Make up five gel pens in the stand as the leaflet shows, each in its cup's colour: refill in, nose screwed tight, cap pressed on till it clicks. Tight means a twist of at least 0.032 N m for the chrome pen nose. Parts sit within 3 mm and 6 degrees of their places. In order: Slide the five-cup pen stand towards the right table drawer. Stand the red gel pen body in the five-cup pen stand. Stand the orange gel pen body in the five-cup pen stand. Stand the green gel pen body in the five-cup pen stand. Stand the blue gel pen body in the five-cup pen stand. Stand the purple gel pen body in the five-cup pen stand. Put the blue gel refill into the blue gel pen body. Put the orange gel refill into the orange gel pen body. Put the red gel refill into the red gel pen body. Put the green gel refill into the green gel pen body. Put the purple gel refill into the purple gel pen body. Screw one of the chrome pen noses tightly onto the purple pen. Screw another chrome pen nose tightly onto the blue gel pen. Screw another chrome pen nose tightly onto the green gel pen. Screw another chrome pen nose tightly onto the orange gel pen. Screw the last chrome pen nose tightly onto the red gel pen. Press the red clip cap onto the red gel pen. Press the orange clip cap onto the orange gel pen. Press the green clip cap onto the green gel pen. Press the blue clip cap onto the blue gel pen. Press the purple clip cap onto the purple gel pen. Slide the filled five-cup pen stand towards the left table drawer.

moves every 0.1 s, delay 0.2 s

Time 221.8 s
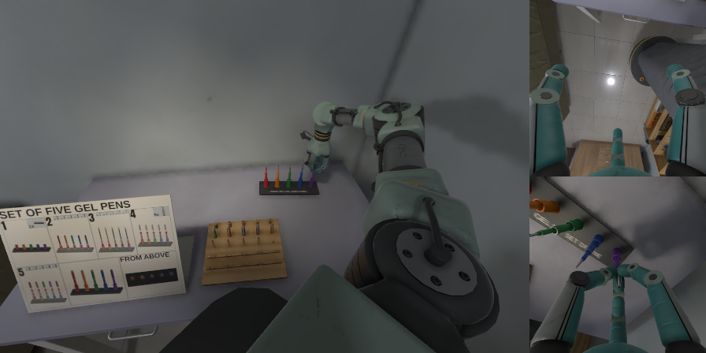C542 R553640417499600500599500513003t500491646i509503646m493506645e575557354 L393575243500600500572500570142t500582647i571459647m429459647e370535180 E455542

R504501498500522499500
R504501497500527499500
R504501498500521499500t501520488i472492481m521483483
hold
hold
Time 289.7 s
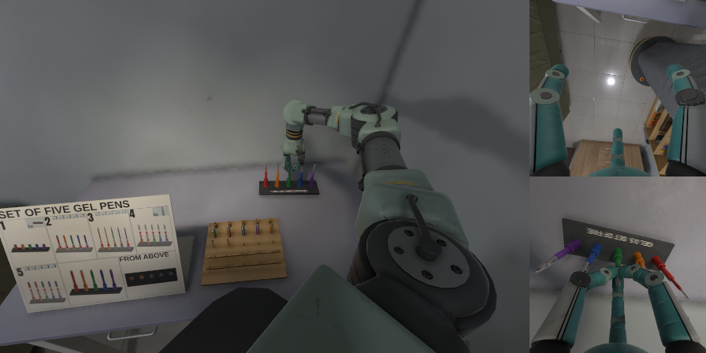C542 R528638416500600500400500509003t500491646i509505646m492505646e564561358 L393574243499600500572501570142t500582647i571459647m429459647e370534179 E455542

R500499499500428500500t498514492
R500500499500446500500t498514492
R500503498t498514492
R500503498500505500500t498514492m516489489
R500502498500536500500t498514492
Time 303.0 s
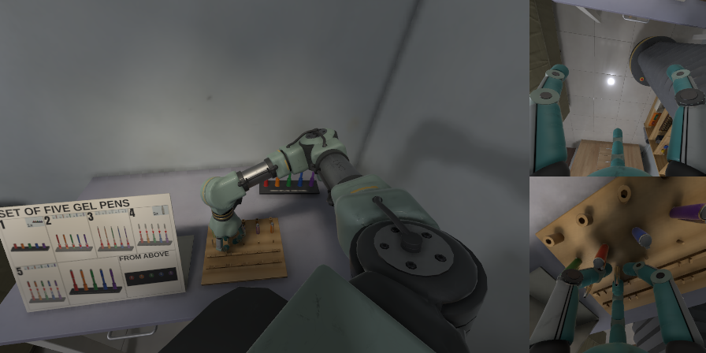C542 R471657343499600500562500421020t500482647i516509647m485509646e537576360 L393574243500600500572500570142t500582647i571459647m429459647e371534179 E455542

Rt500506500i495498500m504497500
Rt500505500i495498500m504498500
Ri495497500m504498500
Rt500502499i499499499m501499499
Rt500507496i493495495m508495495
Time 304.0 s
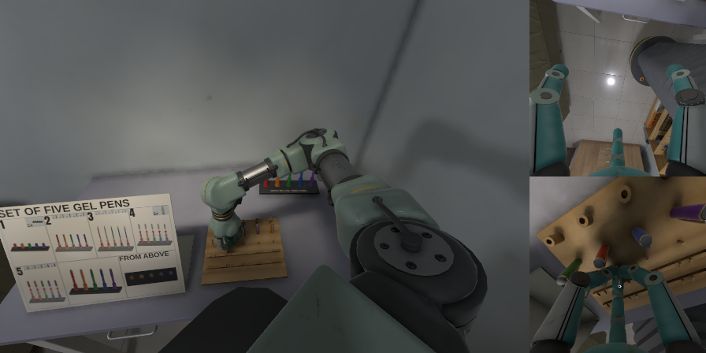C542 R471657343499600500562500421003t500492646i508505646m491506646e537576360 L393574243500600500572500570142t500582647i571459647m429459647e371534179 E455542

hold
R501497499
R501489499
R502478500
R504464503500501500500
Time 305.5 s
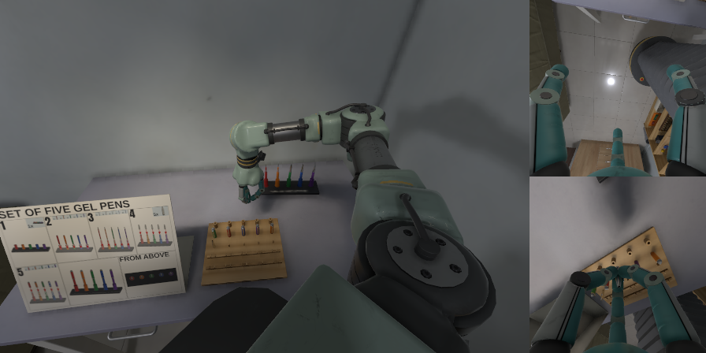C542 R491631376499600500552500414003t500492646i508505646m491505646e559560359 L393575243500600500572501570142t500582647i571459647m429459647e370535179 E455542

R538478563500506500500
R538478563501505499500
R537479562501505499500
R534483557501505500500t500513493i483492489m518489488
R530489549
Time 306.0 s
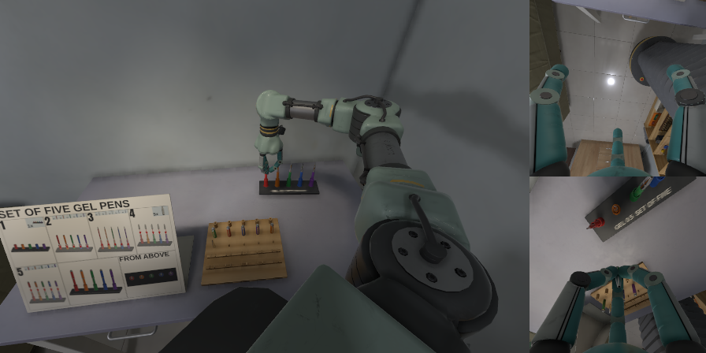C542 R507622403499600499545500411003t500492646i508505646m491505646e562557359 L393574243499600500572501570142t500582647i571459647m429459647e370534179 E455542

R520502532501503500500
R510513516
R504514505
hold
hold
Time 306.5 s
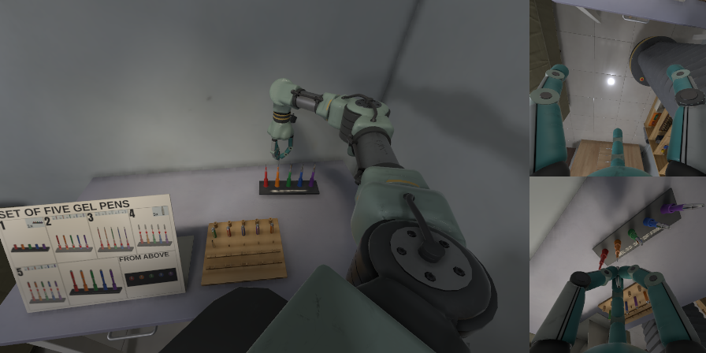C542 R515623417499600499541500409003t500492646i508505646m491505646e557558360 L393574243499600500572501570142t500582647i571459647m429459647e370534179 E455542

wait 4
R500498498
R500499498
R500503498
R499508498500499500500
R499513498500494500500
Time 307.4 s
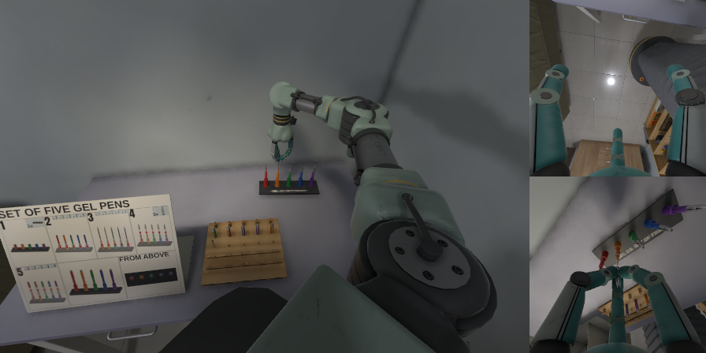C542 R515624417499600500541500409003t500492646i508505646m491505646e557559360 L393574243499600500572501570142t500582647i571459647m429459647e370534179 E455542

R499515499500488500500
R500516499500479500500
R500516498500473500500
R500516498501469500500
R500516498501470500500
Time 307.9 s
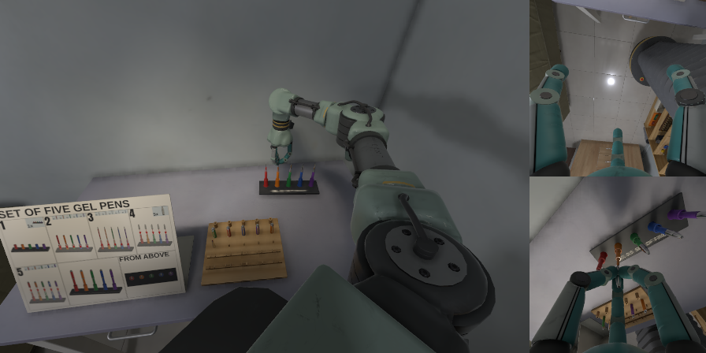C542 R515630417499600499555500416003t500492646i508505646m491505646e556563360 L393574243500600500572501570142t500582647i571459647m429459647e370534179 E455542

R500515499501478500500
R500513499
R500508500500495500500
R500503499i484491489m519489487
hold
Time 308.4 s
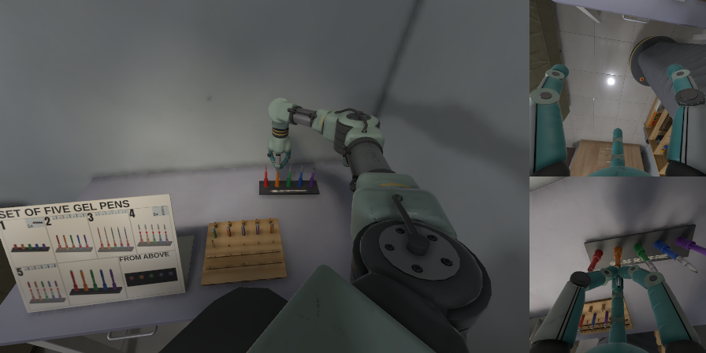C542 R515637417500600500579500438003t500492646i508505646m491505646e555566359 L393574243499600500572501570142t500582647i571459647m429459647e370534179 E455542

hold
hold
R501500499500525500500e496497501
R501501499500549500500
R501501499500569500500
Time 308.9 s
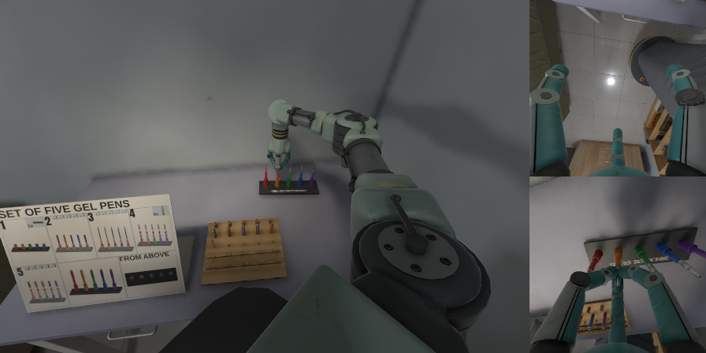C542 R515638417500600500576500435003t500491646i508505646m491505646e555566360 L393574243500600500572501570142t500582647i571459647m429459647e370534179 E455542

R502501499500575500500
R502501498500577499500e495494502
R502501498500577499500
R502501498500578500500
R502501498500578500500
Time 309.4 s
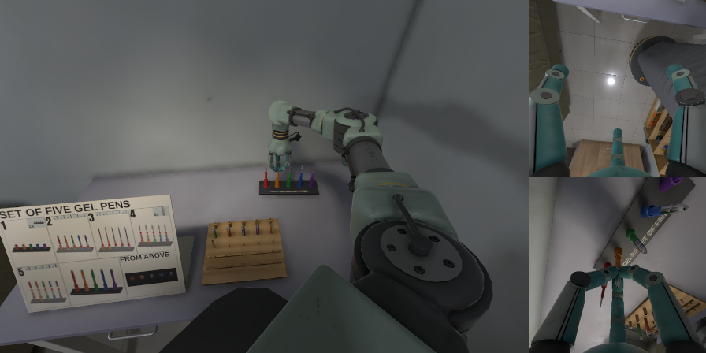C542 R515639417500600500484500401003t500491646i508505646m491505646e555564360 L393575243500600500572501570142t500582647i571459647m429459647e370535180 E455542

R502501498500578500500
R501501497500577500500e496495502
R501501497500577500500
R501501497500577500500
R501501497499578500500e494494502
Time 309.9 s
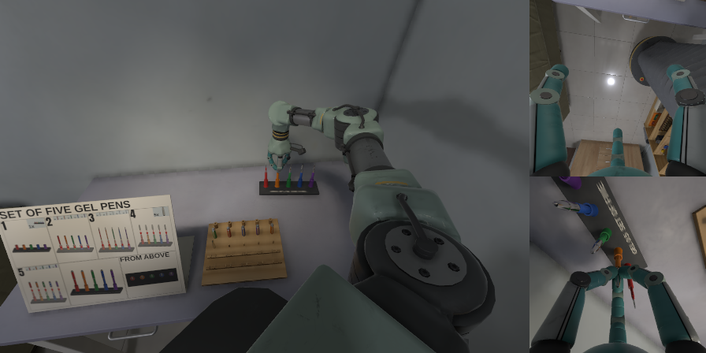C542 R515638417500600501405500470003t500491646i508505646m491505646e555562360 L393575243500600500572501570142t500582647i571459647m429459647e370535179 E455542

R500501498499578500500
R500501498499578500500
R500501498500577500500
R500501498500577500500e494493501
R500501498500577500500
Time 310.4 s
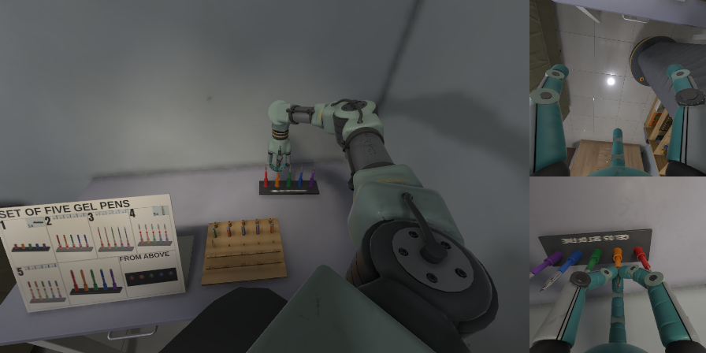C542 R515638416500600500431500572003t500491646i508505646m491505646e554559361 L393574243500600500572500570142t500582647i571459647m429459647e370534180 E455542

R500501498500578500500
R500501499500578500500
R500501499500578500500e491493502
R500501499500577500500
R500501499500578500500
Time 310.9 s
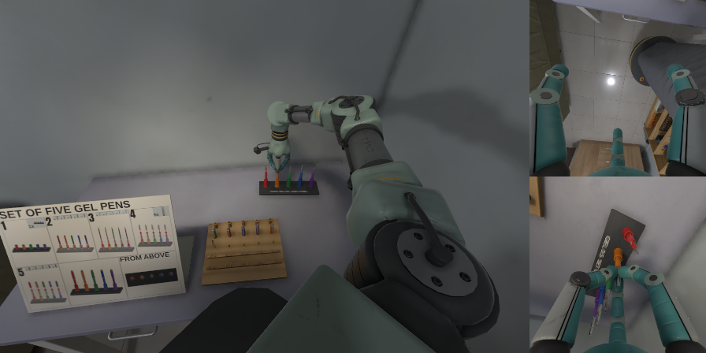C542 R515639416500600500533500594003t500491646i508505646m491505646e552556361 L393575243500600500572501570142t500582647i571459647m429459647e370535179 E455542

R501501500500578500500
R501501500500578501500
R501501500500573501500t499513493i484492490e489494501
R501499499500553500500
R501496499500525500500e495499502
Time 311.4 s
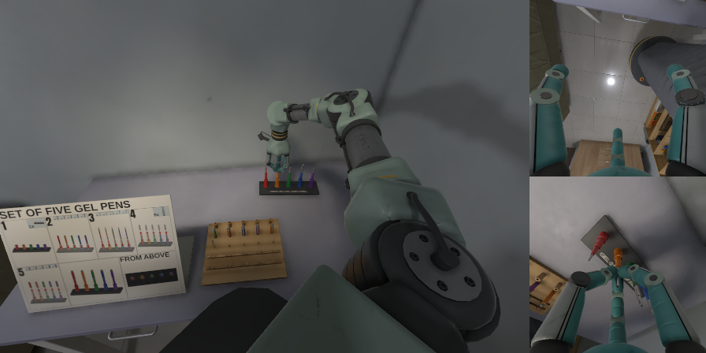C542 R514639417500600500599500513003t500491646i508505646m491505646e550553361 L393575243500600500572501570142t500582647i571459647m429459647e370535179 E455542

R501496498500488500500e502505500
R501496498500457500500
R501497497500436500500
R501497497500427500500
R501498497500424500500
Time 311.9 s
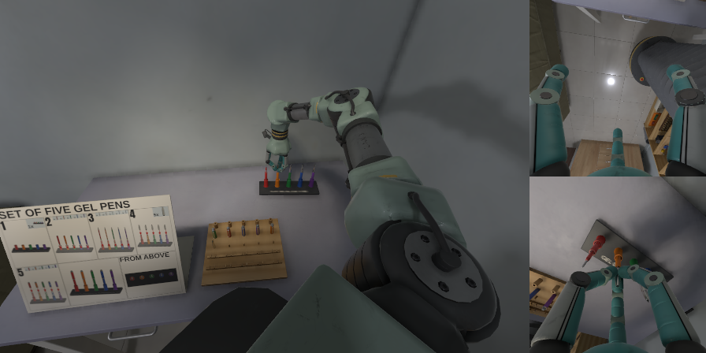C542 R514638416500600500596500530003t500491646i508505646m491505646e551554361 L393575243499600500572501570142t500582647i571459647m429459647e370535179 E455542

R501498498500423500500
R501498498500423500500e500508500
R501498498500423500500
R502498498500423500500
R502498498500423500500
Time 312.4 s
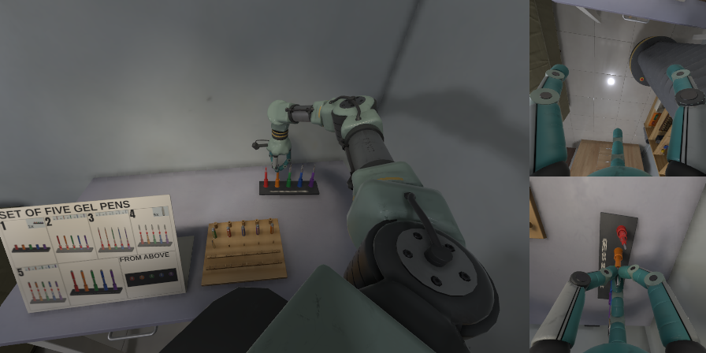C542 R515638416500600500516500599003t500491646i508505646m491505646e554557361 L393575243499600500572501570142t500582647i571459647m429459647e370535179 E455542

R502498498500423500500e499506500
R501498499500422500500
R500498499500422500500
R501499499500422500500
R501499499500423500500
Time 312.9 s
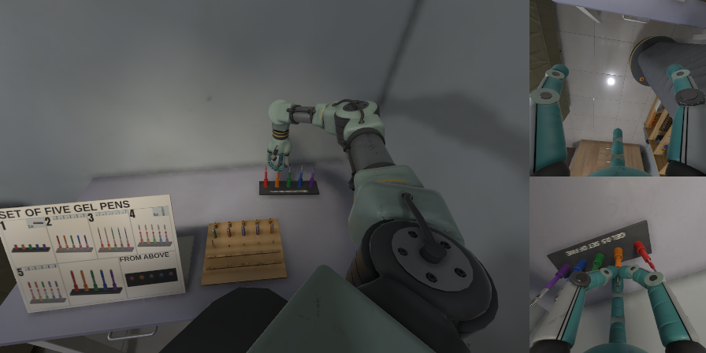C542 R515638416500600500412500548003t500491646i508505646m491505646e555560360 L393575243499600500572501570142t500582647i571459647m429459647e370535179 E455542

R501498500500423500500e496505500
R500498500500423500500
R500498500500422500500
R500499499500422500500
R500498499500422500500t499513493i485492491m518488487
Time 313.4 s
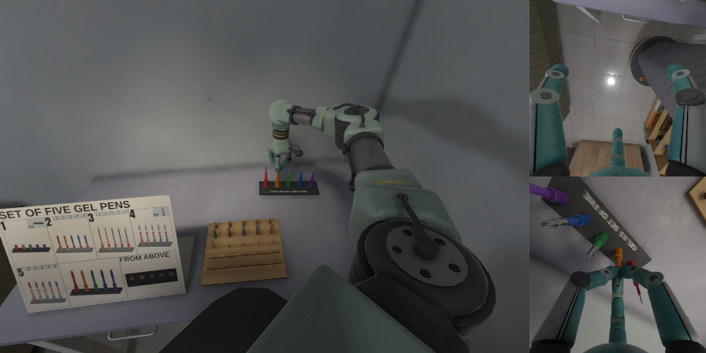C542 R515638417500600499412500452003t500491646i508505646m491505646e555563360 L393575243499600500572501570142t500582647i571459647m429459647e370535179 E455542

R499498499501423500500t499513493
R499498499501423500500t499513493e496505501
R499498499500423500500t499513493
R500498499500422500500t499513493
R499498499500422500500t499513493
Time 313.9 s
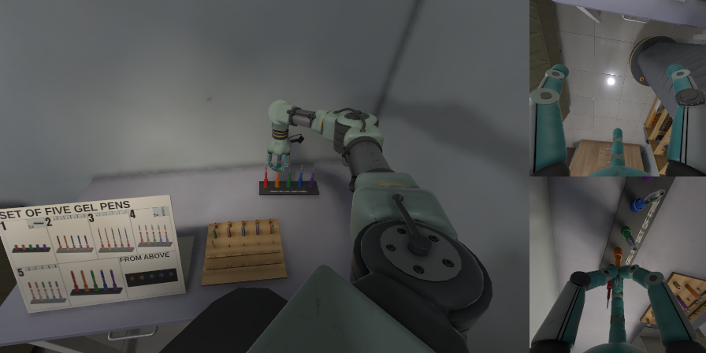C542 R515638417500600500505500400003t500491646i508505646m491505646e555565360 L393575243499600500572501570142t500582647i571459647m429459647e370535179 E455542

R499498498500425501500t499513493
R499498498500445500500t499513493m518489487
Rt499513493
R500498499500489500500t499513493
Rt499513493
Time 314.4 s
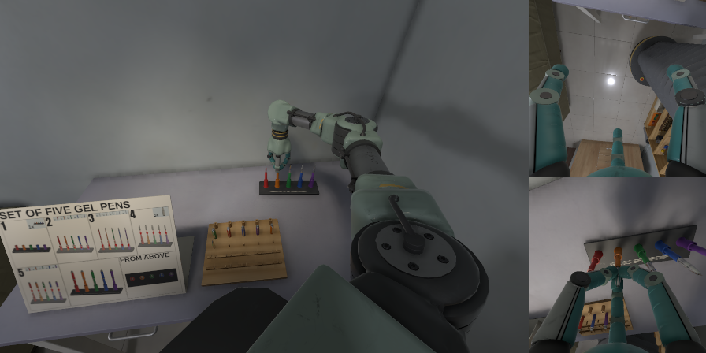C542 R515638417500600500582500443003t500491646i508505646m491505646e555568359 L393575243500600500572501570142t500582647i571459647m429459647e370535179 E455542

Rt499513493
Rt499513493
R500500498t499513493
R500502498t499513493
R501503498500511500500t499513493
R501502499500534500500t499513493e496496501
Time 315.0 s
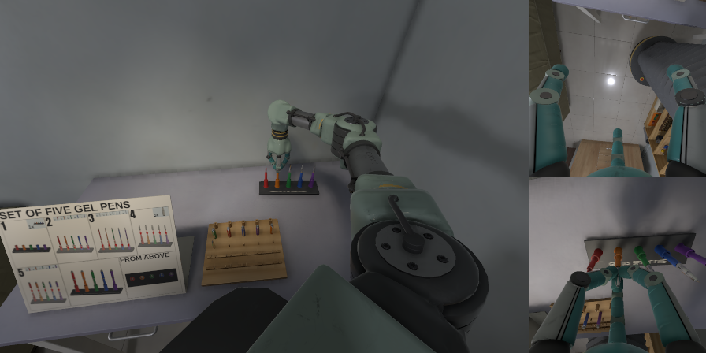C542 R515639417500600500584500445003t500491646i508505646m491505646e555568359 L393575243499600500572501570142t500582647i571459647m429459647e370535179 E455542

R502501499500557500500t499513493i484491490
R502501499500571500500t499513493m518490488
R502501499500576500500t499513493
R502501499500578500500t499513493
R502501498500578500500t499513493
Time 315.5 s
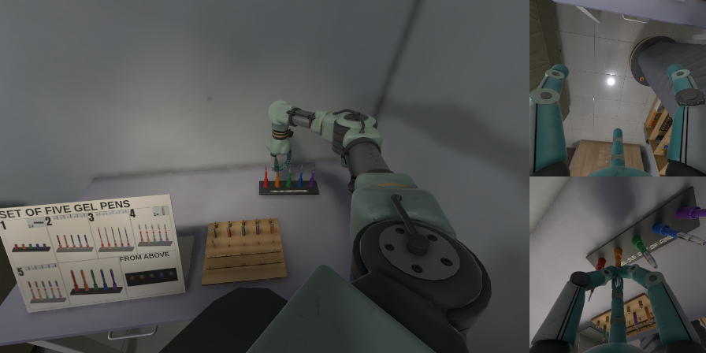C542 R515638417500600500526500403003t500491646i508504646m491505646e555566360 L393575243500600500572500570142t500582647i571459647m429459647e370535180 E455542

R502501498500578500500t499513493i484492490e496494502
R501501497500578500500t499513493
R501501497500578500500t499513493
R501501497500579500500t499513493m517489488
R501501498499579500500t499513493
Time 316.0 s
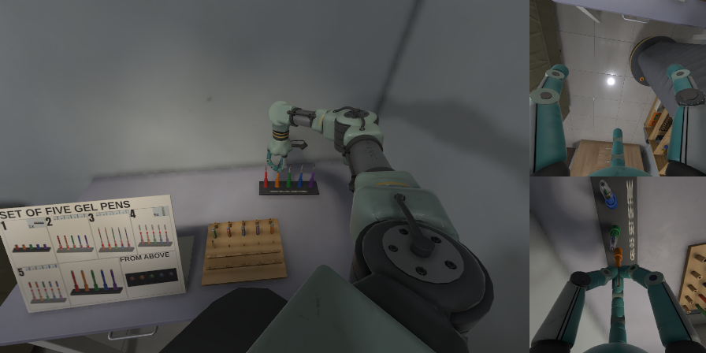C542 R515639417500600500424500435003t500491646i508504646m491505646e555564360 L393575243500600500572501570142t500582647i571459647m429459647e370535179 E455542

R501501498499578500500t499514493
R500501498500578500500t499514493e494493502
R499501497500578500500t499514492
R499501497500578500500t499513492
R500501498500578500500t499513492
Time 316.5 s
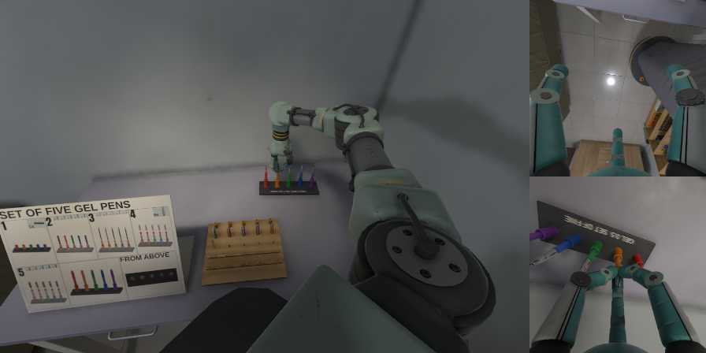C542 R515639416500600500408500540003t500491646i508505646m491505646e555561360 L393575243500600500572501570142t500582647i571459647m429459647e370535179 E455542

R500501498499578500500t499513493
R499501499500578500500t499513493e492495502
R499501499500579500500t499513493
R500501499500579500500t499513493
R500501499500578500500t499513493e491493502
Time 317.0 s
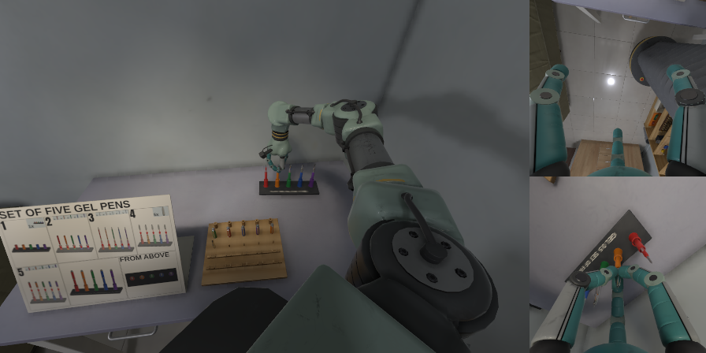C542 R515638416500600500496500600003t500491646i508505646m491505646e554558361 L393575243499600500572501570142t500582647i571459647m429459647e370535179 E455542

R500501499500578500500t499513493
R500501499500578500500t499513493
R500501499500578500500t499513493
R501501500500578500500t499513493
R501500500500567500500t499513493e491495502
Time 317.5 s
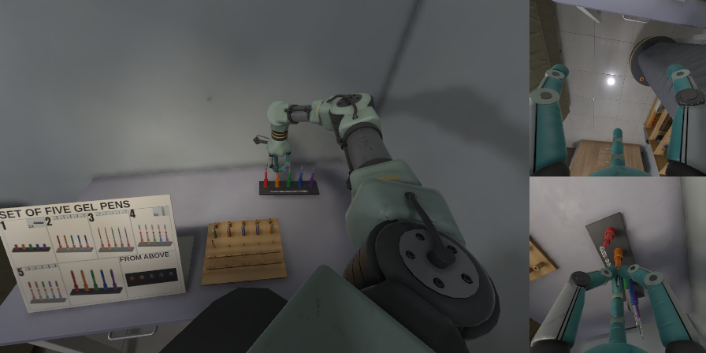C542 R514639417500600500588500547003t500491646i508505646m491505646e552555361 L393575243500600500572501570142t500582647i571459647m429459647e370535179 E455542

R501498499500544500500t499513493
R501496499500510500500t499513493
R500496498500473500500t499514492
R500497498500445500500t499514492
R500497497500430500500t499514492e501507500
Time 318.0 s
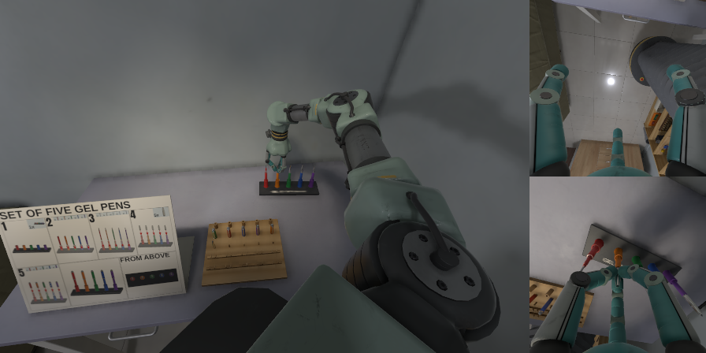C542 R515639417500600500600500501003t500491646i508505646m491505646e551554361 L393576243500600500572501570142t500582647i571459647m429459647e370535179 E455542

R501498497500424500500t499514492
R501498497500423500500t499514492
R501498498500423500500t499514492
R501498498500423500500t499514492e500508500
R502498498500423500500t499514492
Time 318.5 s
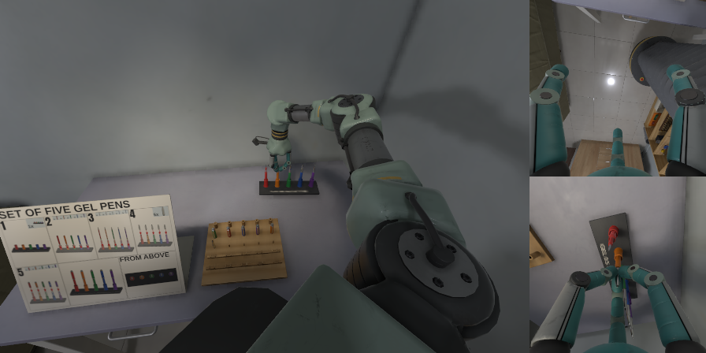C542 R515638416500600500548500588003t500491646i508505646m491505646e553557361 L393575243499600500572501570142t500582647i571459647m429459647e370535179 E455542

R502498498500422500500t499514492
R502498498500422500500t499514492
R501498499500422500500t499514492e498507500
R501499499500423500500t499514492
R501499499500423500500t499514492
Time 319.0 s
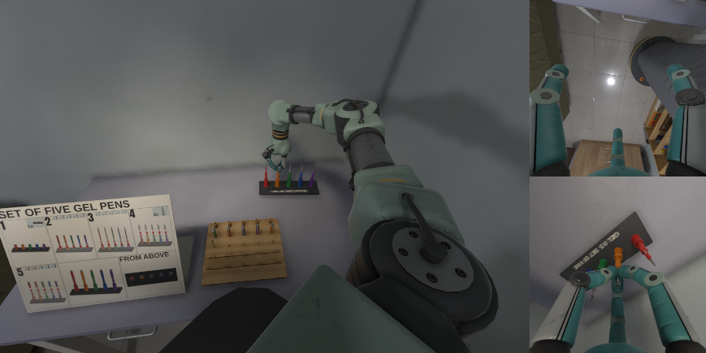C542 R515638416500600500442500581003t500491646i508505646m491505646e555559360 L393575243499600500572501570142t500582647i571459647m429459647e370534179 E455542

R501498499500423500500t499514492
R501498500500423500500t499514492e496506500
R501498500500422500500t499514492
R500498500500422500500t499514492
R500499499500422500500t499514492
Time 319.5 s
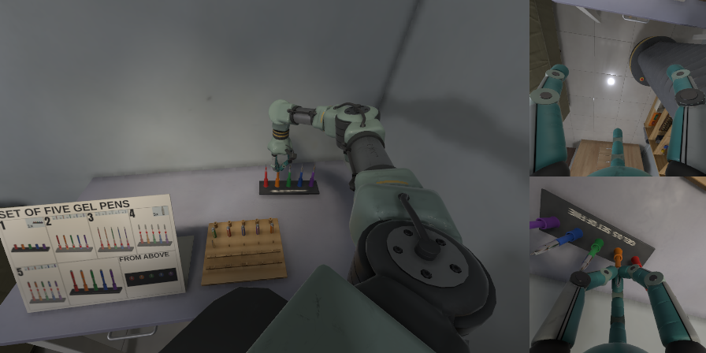C542 R516638416500600500401500483003t500491646i508505646m491505646e555562360 L393575243499600500572501570142t500582647i571459647m429459647e370535179 E455542

R499499499500423500500t499514492
R499498500501423500500t499514492e496506500
R499498499501423500500t499514492
R499498499501422500500t499514492
R500498499500422500500t499514492
